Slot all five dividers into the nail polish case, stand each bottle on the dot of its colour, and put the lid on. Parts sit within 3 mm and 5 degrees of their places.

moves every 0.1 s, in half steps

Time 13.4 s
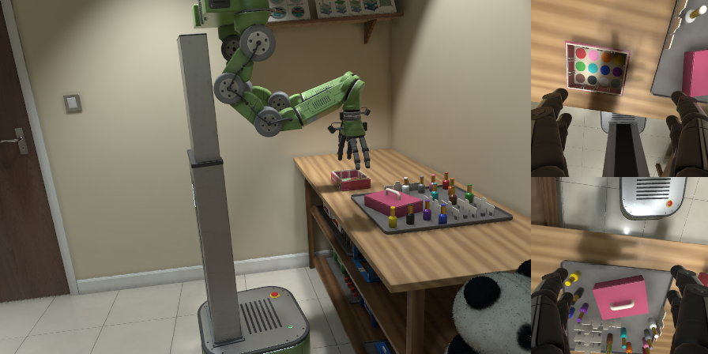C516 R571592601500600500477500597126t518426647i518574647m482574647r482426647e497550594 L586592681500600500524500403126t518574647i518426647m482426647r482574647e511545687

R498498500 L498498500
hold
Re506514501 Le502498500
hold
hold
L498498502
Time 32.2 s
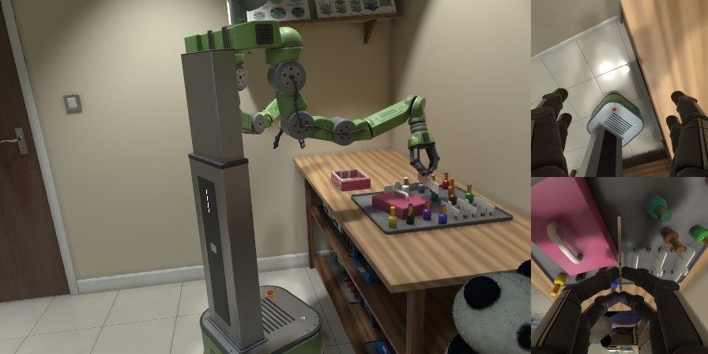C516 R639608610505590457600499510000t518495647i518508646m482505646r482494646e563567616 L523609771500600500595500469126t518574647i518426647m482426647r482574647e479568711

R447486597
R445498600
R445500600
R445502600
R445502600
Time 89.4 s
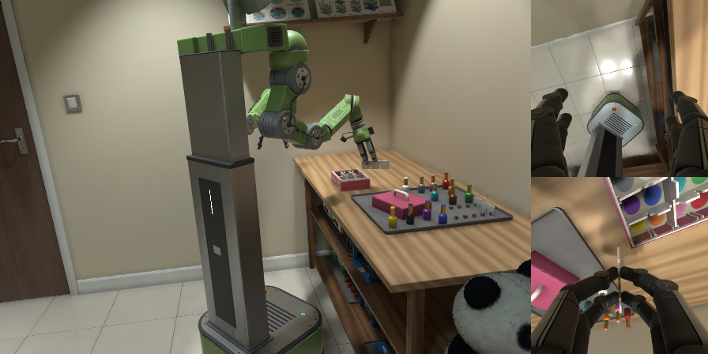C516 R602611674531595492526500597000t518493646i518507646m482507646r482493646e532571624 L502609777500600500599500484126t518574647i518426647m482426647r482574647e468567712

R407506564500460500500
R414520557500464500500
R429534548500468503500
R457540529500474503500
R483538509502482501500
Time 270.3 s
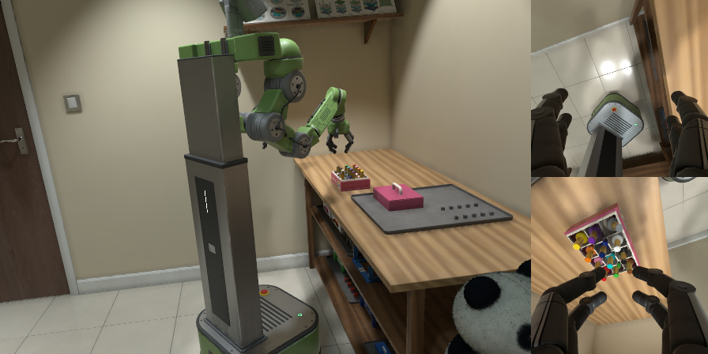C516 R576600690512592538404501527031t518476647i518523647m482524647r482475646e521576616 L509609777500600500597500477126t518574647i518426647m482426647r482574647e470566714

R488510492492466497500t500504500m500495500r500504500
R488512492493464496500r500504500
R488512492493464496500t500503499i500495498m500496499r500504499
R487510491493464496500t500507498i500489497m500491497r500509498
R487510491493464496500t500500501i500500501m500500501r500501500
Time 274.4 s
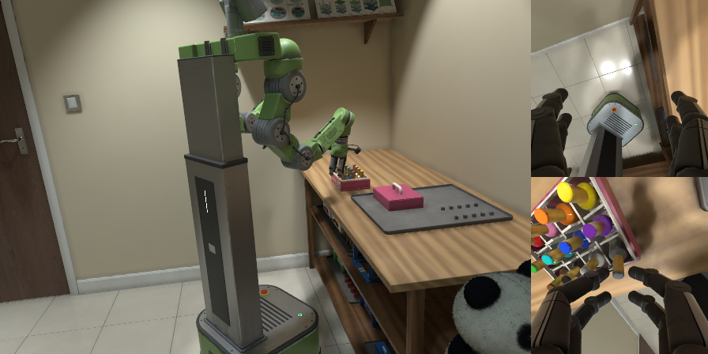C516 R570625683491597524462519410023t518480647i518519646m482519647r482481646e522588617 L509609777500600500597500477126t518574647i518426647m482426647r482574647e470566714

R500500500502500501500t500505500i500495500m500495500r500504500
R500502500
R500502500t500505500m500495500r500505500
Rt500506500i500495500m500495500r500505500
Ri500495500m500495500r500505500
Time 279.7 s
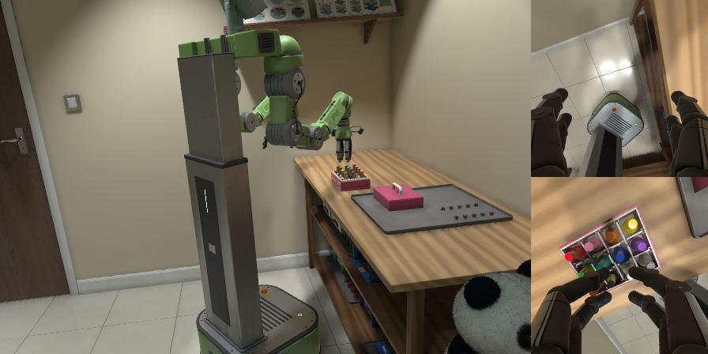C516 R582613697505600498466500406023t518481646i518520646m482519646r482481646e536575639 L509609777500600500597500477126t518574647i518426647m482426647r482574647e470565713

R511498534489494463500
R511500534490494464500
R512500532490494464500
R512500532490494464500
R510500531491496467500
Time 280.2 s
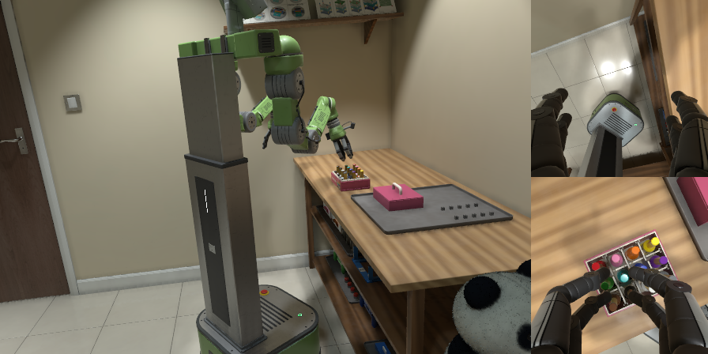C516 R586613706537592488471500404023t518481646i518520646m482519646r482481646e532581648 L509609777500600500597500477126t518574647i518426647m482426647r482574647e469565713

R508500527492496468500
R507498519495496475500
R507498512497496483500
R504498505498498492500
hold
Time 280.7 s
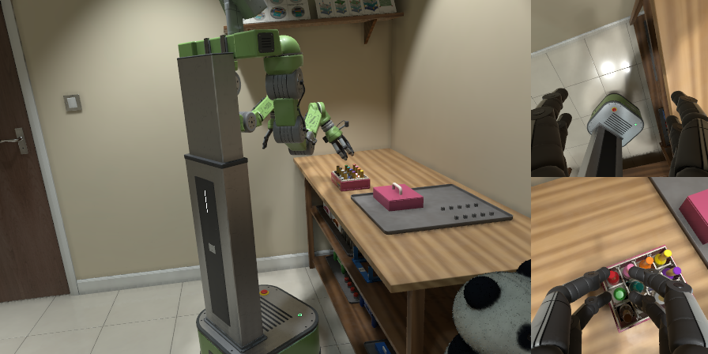C516 R589613712554583485473500404023t518481646i518520646m482519646r482481646e530583651 L509609777500600500597500477126t518574647i518426647m482426647r482574647e469565713

hold
hold
R499512497
R501526496
R501538496
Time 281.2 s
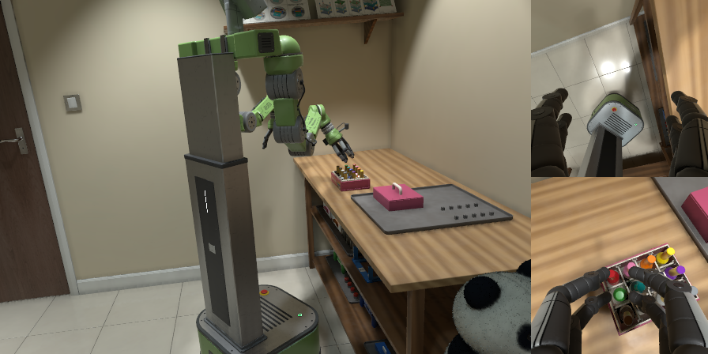C516 R589616711554583485473500404023t518481646i518520646m482519646r482481646e529584651 L509609777500600500597500477126t518574647i518426647m482426647r482574647e469565713

R499542497
R499536497
R499524497
R499512497
hold
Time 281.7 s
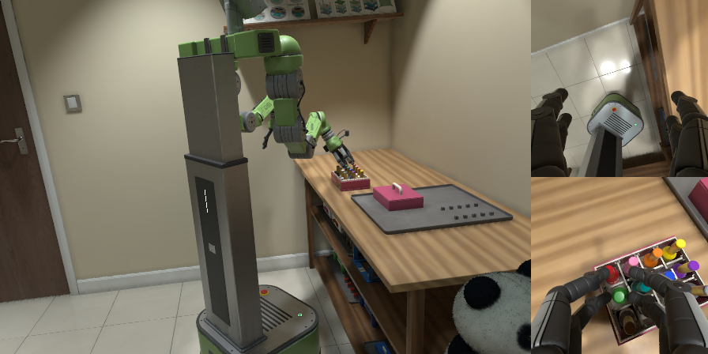C516 R589623711554583485473500404023t518481646i518520646m482519646r482481646e529586649 L509609777500600500597500477126t518574647i518426647m482426647r482574647e469565713

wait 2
R500500500t500505500i500496500m500495500r500505500
hold
R500500500i500496500
Rt500505500i500496500m500495500r500505500
R499500497i500496500m500495500r500504500
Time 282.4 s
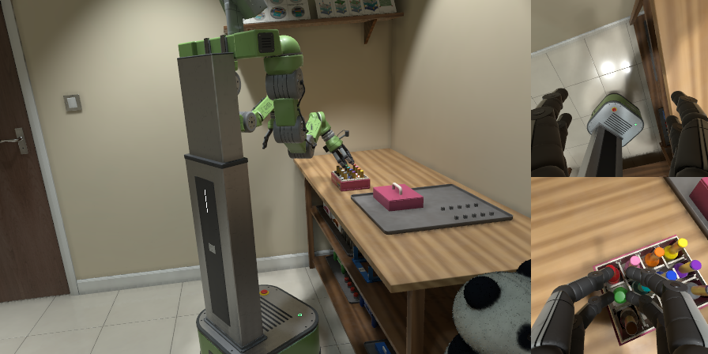C516 R589624712554583485473500404013t518486646i518515646m482515647r482486647e529586650 L509609777500600500597500477126t518574647i518426647m482426647r482574647e469565713

Ri500496500m500501500r500501500
R499500497t500501499i500498499m500497498r500503498
Rt500504498i500494497m500491496r500509496
Rt500507496i500489495m500485494r500514494
Rt500509496i500487494m500483493r500517493
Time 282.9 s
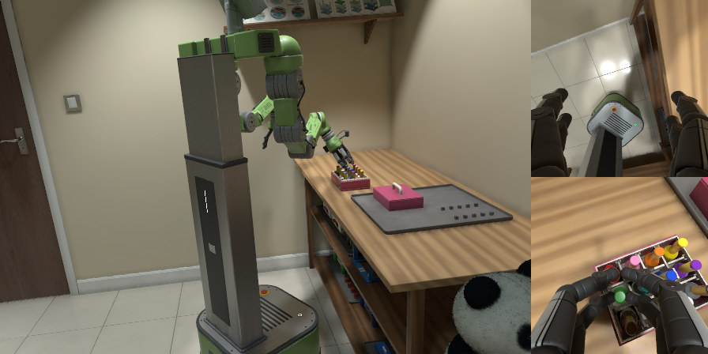C516 R589624712554583485473500404000t518493644i518508644m482514646r482487646e529586650 L509609777500600500597500477126t518574647i518426647m482426647r482574647e469565713

Rt500506497i500491496
Rt500500501i500501500m500492497r500508497
Rt500497502i500504502m500495499r500504499
Ri500504502
Rt500496501i500504502m500497499r500503499
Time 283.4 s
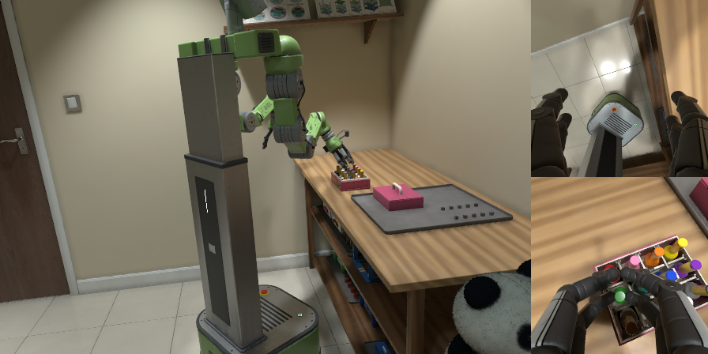C516 R589624712554583485473500404002t518491646i518509645m482514647r482487646e529586650 L509609777500600500597500477126t518574647i518426647m482426647r482574647e469565713

R499500497t500494501i500506502m500500499r500499500
R499502497t500492501i500507502m500503500r500496500
Ri500506501m500503500r500496500
Rm500503500r500496500
Ri500502500r500498500
R499496497t500498500i500503500m500502500r500498500
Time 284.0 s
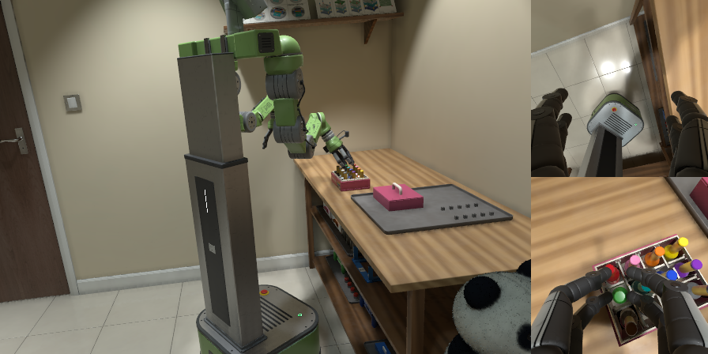C516 R589624712554583485473500404018t518483647i518517647m482517646r482482647e529586649 L509609777500600500597500477126t518574647i518426647m482426647r482574647e469565713

R499478497t500498500m500502500r500498500
R501458496500502500500t500498500
R509448480502512504500
R522450457505524511500
R531464436505530513500
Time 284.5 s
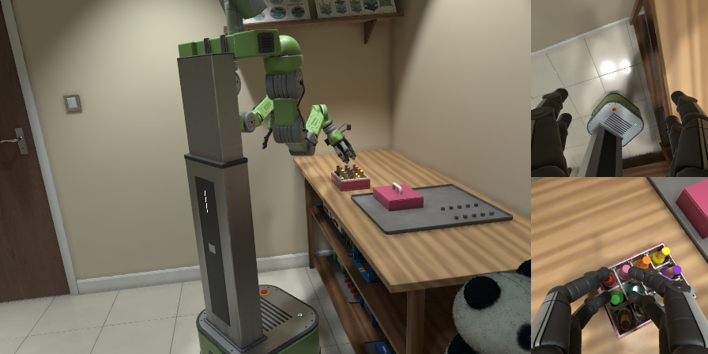C516 R591615708550585482465501406022t518481647i518519647m482519646r482481647e531583650 L509609777500600500597500477126t518574647i518426647m482426647r482574647e469565713

R534482424506532516500
R537492416506534516500
R539496418507534514500
R538498419508534513500
R536500418508532513500
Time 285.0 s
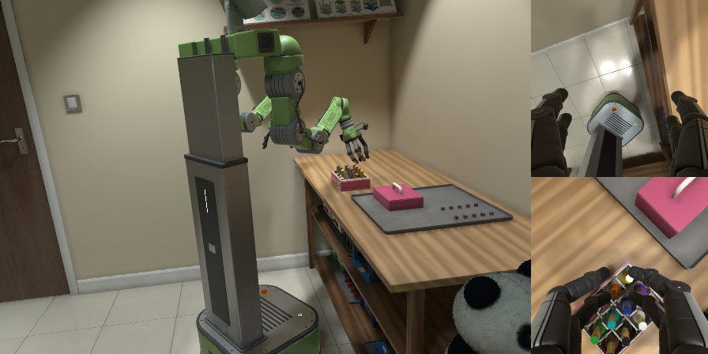C516 R600613687531592477439501421023t518481647i518519647m482519646r482480647e538579642 L509609777500600500597500477126t518574647i518426647m482426647r482574647e469565713

R536498418509532511500
R537498416509532511500
R537498416512534511500
R536500418513534509500
R533500416513532509500
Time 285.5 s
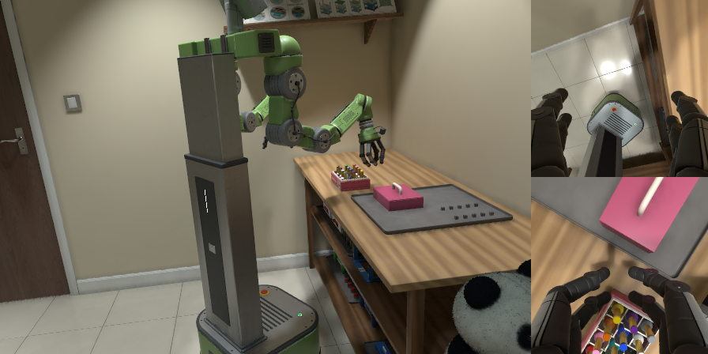C516 R609613666515597480418501443023t518481647i518519647m482519646r482480647e542576632 L509609777500600500597500477126t518574647i518426647m482426647r482574647e469565713

R530498416512532508500
R528498415513532506500
R525498413513532506500
R521500412514532507500
R518500413515532506500
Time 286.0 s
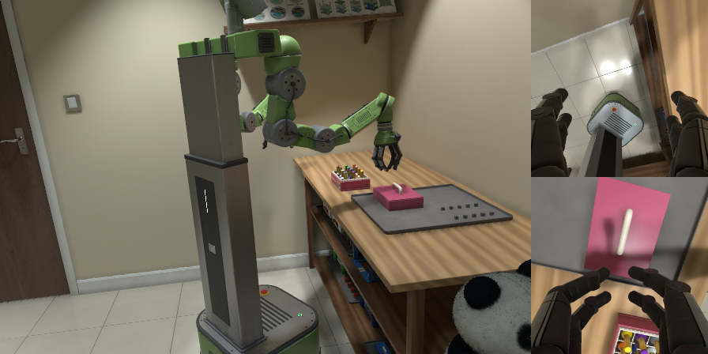C516 R616613643503599490405500469023t518481647i518519647m482519646r482480647e546574622 L509609777500600500597500477126t518574647i518426647m482426647r482574647e469565713

R516504419515530503500
R515508428512528501500
R509514448509522501500
R503518471506514502500
R501512488
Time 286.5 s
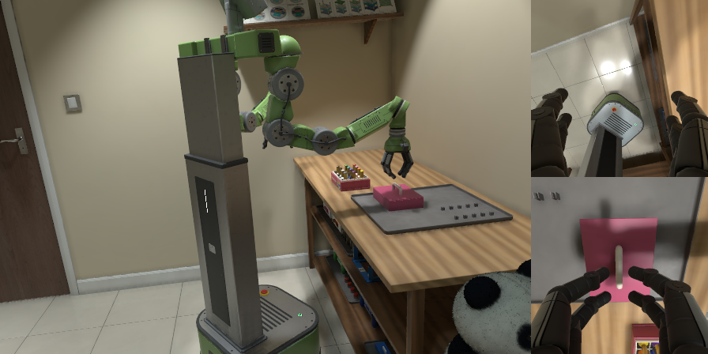C516 R619616628500600500400500491023t518481647i518519647m482519646r482480647e546575615 L509609777500600500597500477126t518574647i518426647m482426647r482574647e470565713

hold
R498498499
hold
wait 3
R497500501
hold
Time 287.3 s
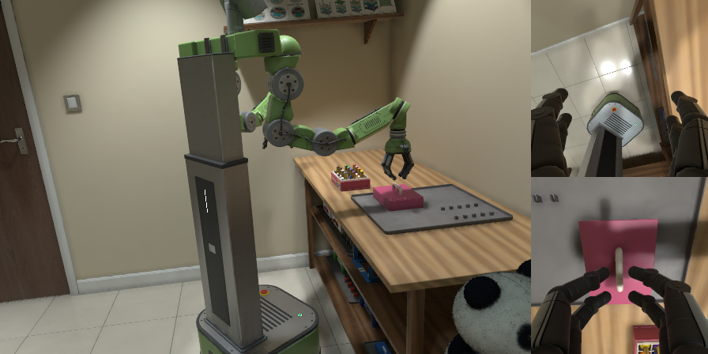C516 R619616627500600500400500491023t518481647i518519647m482519646r482480647e546575615 L509609777500600500597500477126t518574647i518426647m482426647r482574647e470565713

hold
hold
R497518501
R497538501
R498544499
R500536500
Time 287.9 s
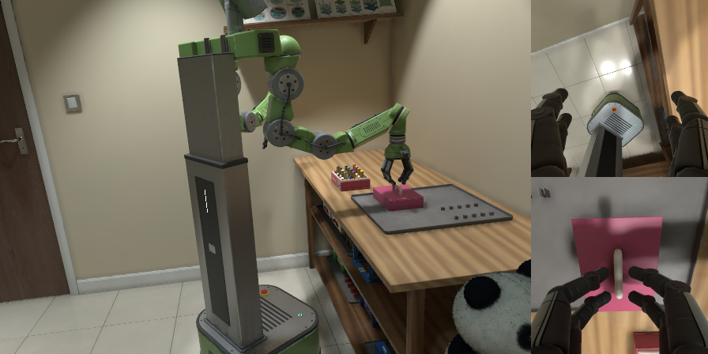C516 R619623627500600500400500491023t518481647i518519647m482519646r482480647e545578615 L509609777500600500597500477126t518574647i518426647m482426647r482574647e470565713

R500522500
Re491482499
Re491478499
hold
hold
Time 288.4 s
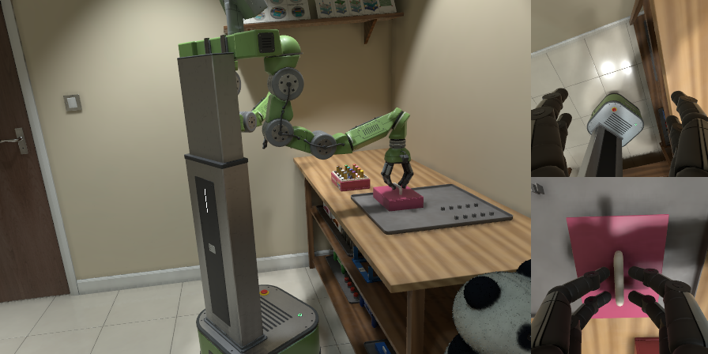C516 R619626628500600500400500491023t518481647i518519647m482519646r482480647e544578615 L509609777500600500597500477126t518574647i518426647m482426647r482574647e470565713

R498500499t500503500i500497500m500498500r500503500
R497502498t500505500i500495500m500496500r500505500
Rt500505500i500495500m500496500
R498500499t500505500i500495500m500496500r500505500
Rt500505500i500495500m500496500r500505500
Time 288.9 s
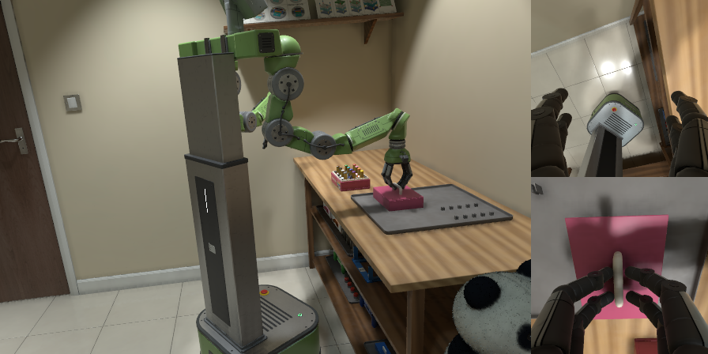C516 R619626627500600500400500491013t518486647i518514647m482516646r482485647e544578615 L509609777500600500597500477126t518574647i518426647m482426647r482574647e470565713

R498500499t500500499i500495500m500496500r500505500
Rt500499500i500499500m500496500r500505500
Rt500502499i500498499m500499500r500502499
Rt500511496i500486494m500488495r500513494
Rt500519492i500475487m500477488r500525487
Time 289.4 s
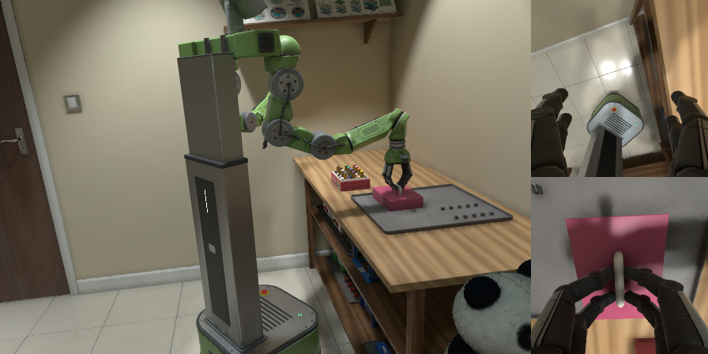C516 R619626627500600500400500491008t518488646i518512647m482513647r482488647e544578615 L509609777500600500597500477126t518574647i518426647m482426647r482574647e470565713

Rt500523488i500468481m500469482r500532481
Rr500530482
hold
R498494499t500521489
R498476499r500529483
R498454499
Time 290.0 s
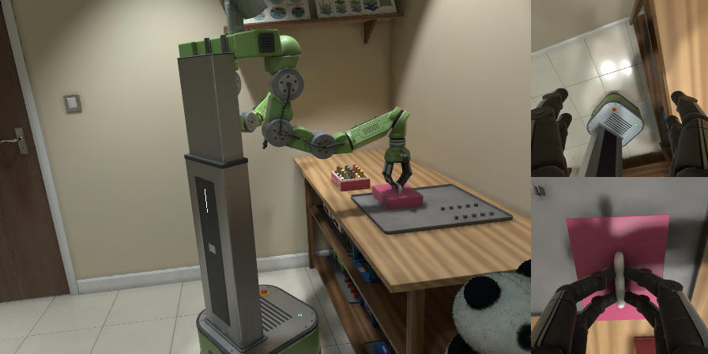C516 R619624627500600500400500491006t518490646i518511646m482512646r482490646e544577615 L509609777500600500597500477126t518574647i518426647m482426647r482574647e470565713

R498424499
R498400503
R492408533
R486434570
R481464596
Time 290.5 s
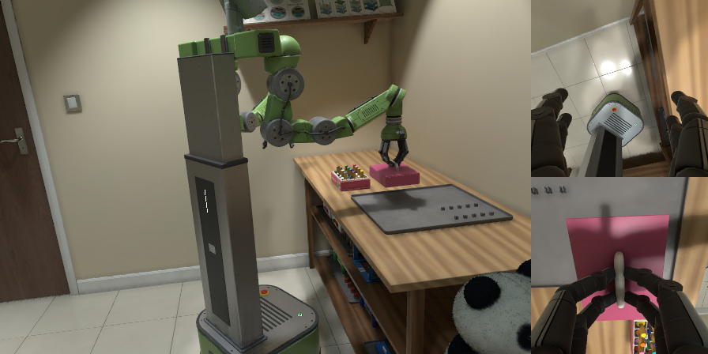C516 R617604637500600500400500491006t518490646i518511646m482512646r482490646e546565618 L509608777500600500597500477126t518574647i518426647m482426647r482574647e470565713

R476484607500500500500
R468496609
R460498606
R452498600e488500533
R444498597e486504532
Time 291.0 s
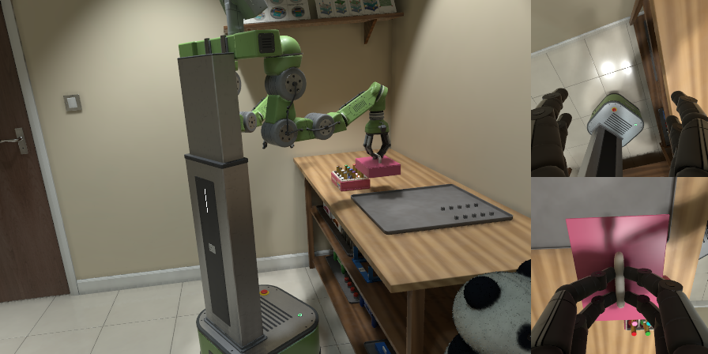C516 R608603665501600499400501491006t518490646i518511646m482512646r482490646e544562627 L509609777500600500597500477126t518574647i518426647m482426647r482574647e470565713

R439498597e484500530
R438498596e485494533
R439500594e486494534
R440502592e491496538
R447516582e491502535
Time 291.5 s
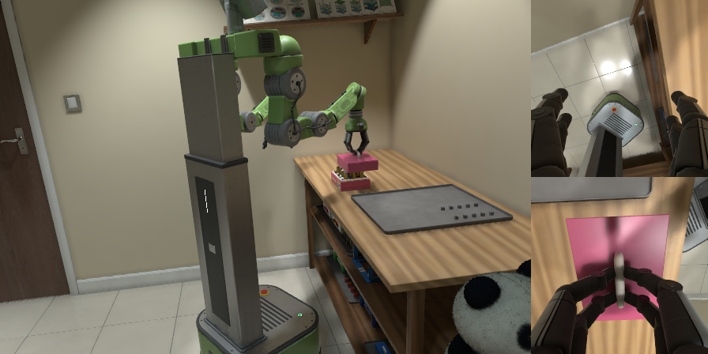C516 R592604691501600499400500491006t518490646i518511646m482512646r482490646e540562636 L509609777500600500597500477126t518574647i518426647m482426647r482574647e469565713

R454532568e491508528
R473540540
R488536514
R498522499
hold
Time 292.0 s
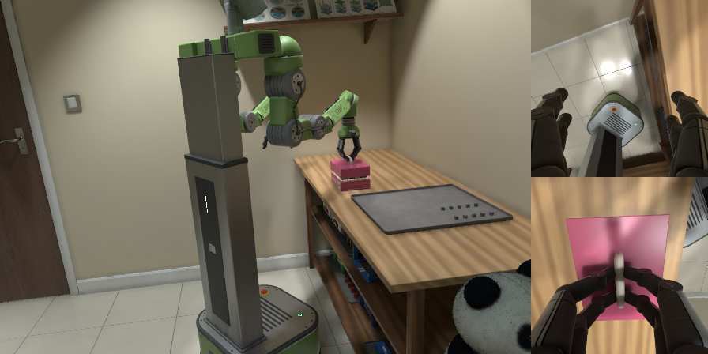C516 R587613698500600500400500491006t518490646i518511646m482512646r482490646e539565640 L509609777500600500597500477126t518574647i518426647m482426647r482574647e469565713

hold
R499498497
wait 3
R501498496
hold
Ri500468481r500528484
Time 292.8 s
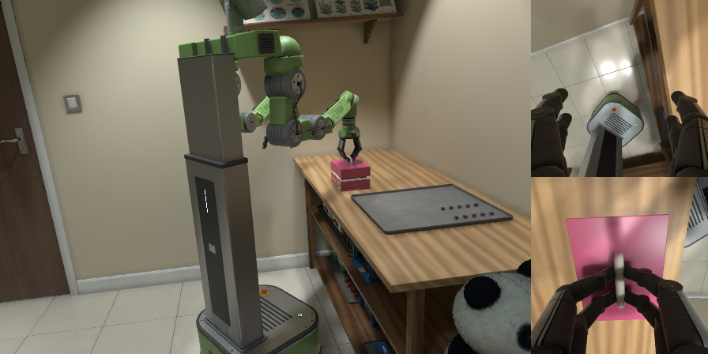C516 R587613698500600500400500491006t518490646i518511646m482512646r482490646e539565640 L509609777500600500597500477126t518574647i518426647m482426647r482574647e469565713

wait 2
R498500499
R498504499
R499508497500502500500
R499510497
R499510497
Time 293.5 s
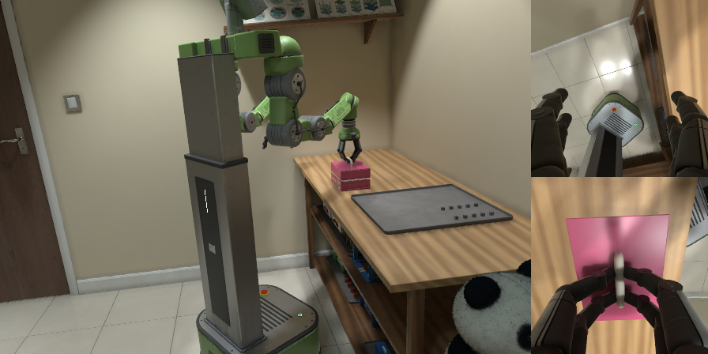C516 R587615698500600500400500492006t518490646i518511646m482512646r482490646e539566640 L509609777500600500597500477126t518574647i518426647m482426647r482574647e470565713

R498508499
R498508499
R499508497
R499504497
hold
hold
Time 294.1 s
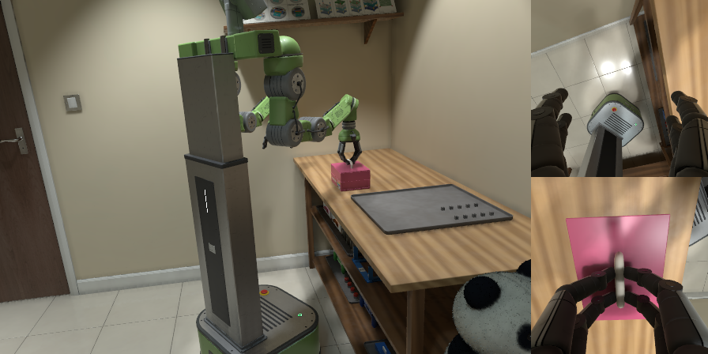C516 R587617698500600500400500492006t518490646i518511646m482512646r482490646e539567639 L509609777500600500597500477126t518574647i518426647m482426647r482574647e470565713

Rt500513494i500479490m500481491r500518492
R499500497t500502499i500496499m500496499r500503499
Rt500499500i500501500m500501500r500499500
Rt500499500i500501500m500501500r500499500
Rt500498500i500502500m500502500r500499500
Rt500498500i500502500m500502500r500498500
Rt500492500i500508500m500508500r500491500
Rt500487500i500512500m500513500r500486500
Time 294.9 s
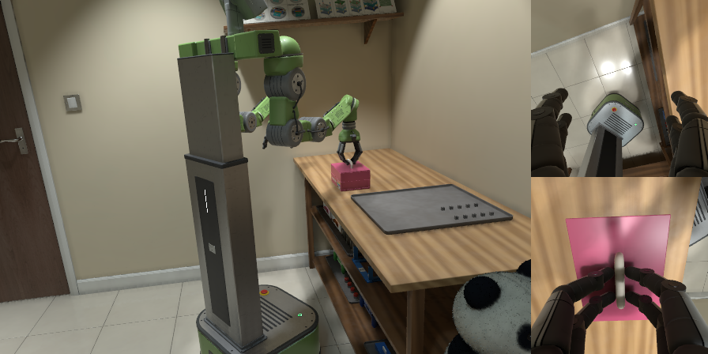C516 R588617698500600500400500492015t518485646i518516647m482516646r482486646e539567639 L509609777500600500597500477126t518574647i518426647m482426647r482574647e470565713

R498496499t500483500i500516500m500517500r500482500
R498484499t500482500i500518500m500518500r500481500
R498466499
R498442496m500507500
R494420494
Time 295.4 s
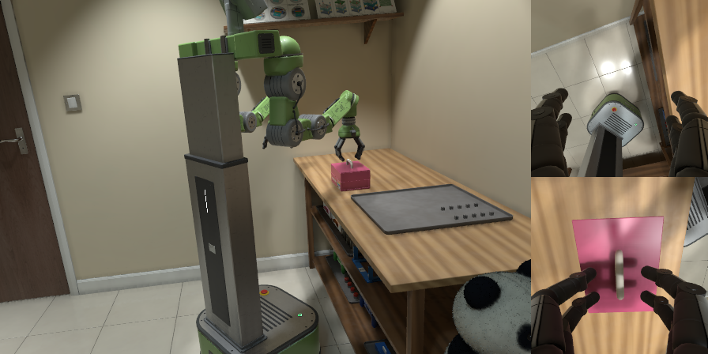C516 R587610698500600500400500492058t518463646i518536647m482537646r482463647e539563640 L509609777500600500597500477126t518574647i518426647m482426647r482574647e470565713

R488418485e498460499
R481428478e496474495
R482448476e496484492
R486464481e496488495
R492482487
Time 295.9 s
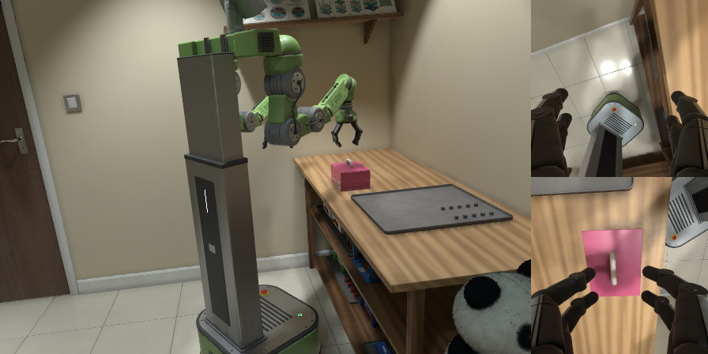C516 R584594694501600500400501492059t518462646i518537647m482538646r482462646e537557638 L509609777500600500597500477126t518574647i518426647m482426647r482574647e469565713

hold
hold
hold
hold
hold
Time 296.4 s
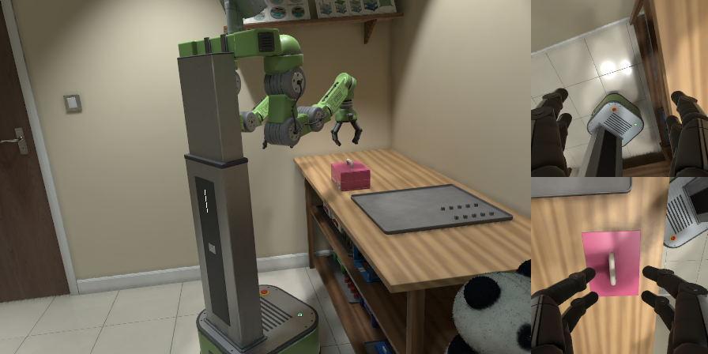C516 R583593693500600500400500492059t518462646i518537647m482538646r482462646e537557637 L509609777500600500597500477126t518574647i518426647m482426647r482574647e469565713

hold
hold
hold
hold
hold
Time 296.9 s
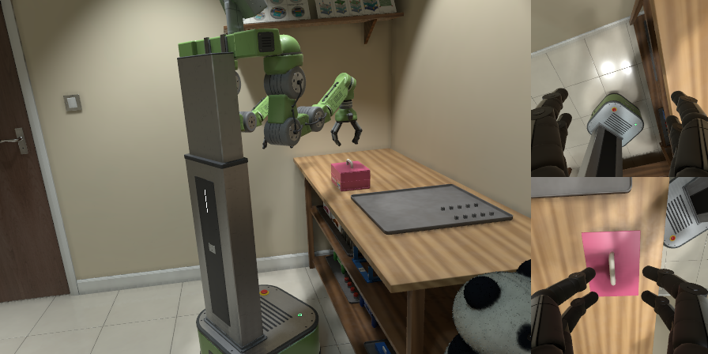C516 R583593693500600500400500492059t518462646i518537647m482538646r482462646e537557637 L509609777500600500597500477126t518574647i518426647m482426647r482574647e469565713

done
